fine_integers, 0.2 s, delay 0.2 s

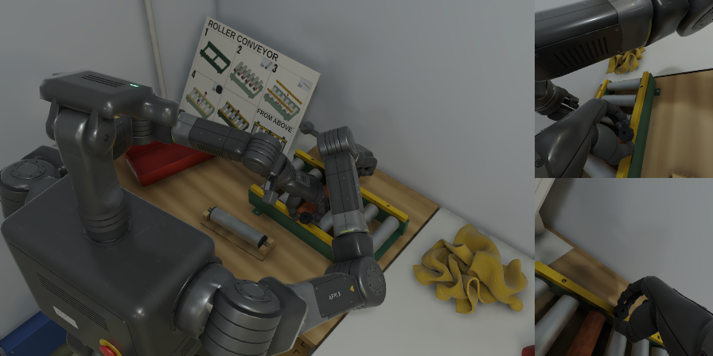R 619 -143 82, 0 0 -100, 98 -21 0, 21, tips 16 29 123, 23 66 125, 6 64 125, -10 40 63, -21 39 57. L 444 -111 83, 0 0 -100, -54 84 0, 27, tips 14 -26 125, 24 -68 126, 7 -68 126, -10 -41 57, -22 -40 51. Base. Camera -247 -435 1026, 58 36 -73, 54 -84 1
61901,-14273,8186,24382,19773,-18,2057,1585,2925,12337,2324,6570,12515,552,6394,12459,-972,4046,6301,-2101,3931,5665,44371,-11125,8253,-8760,30120,35,2658,1396,-2639,12451,2357,-6775,12569,673,-6820,12578,-966,-4080,5672,-2213,-4044,5141,0,0,0

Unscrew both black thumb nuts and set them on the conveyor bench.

61926,-14351,8246,15987,27075,71,551,1668,5483,11401,2186,5113,12020,593,5255,11964,-969,4045,5953,-2080,3932,5394,44564,-11132,8214,2230,31343,16,3225,1412,-2356,12454,2347,-6983,12512,673,-7095,12520,-966,-4030,5972,-2113,-4044,5340,1,-3,0
